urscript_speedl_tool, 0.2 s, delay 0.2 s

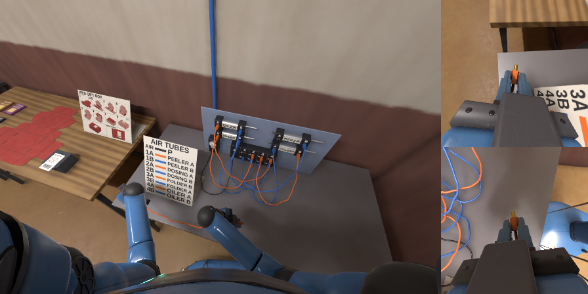R 76 837 219, 56 82 11, 9 7 -99, 16. L -487 828 364, -59 74 30, 50 5 86, 16. Base. Camera 1722, 0 78 62, 100 0 0

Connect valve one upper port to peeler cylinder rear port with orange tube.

speedl(in_tool([0.116, -0.055, -0.090, 0.39, 0.09, -0.55]), a=5) # right
rq_move(254) # right
speedl(in_tool([-0.002, 0.065, -0.177, -0.26, 0.08, 0.48]), a=5) # left
rq_move(254) # left
set_base([0.000, 0.000, 0.00])
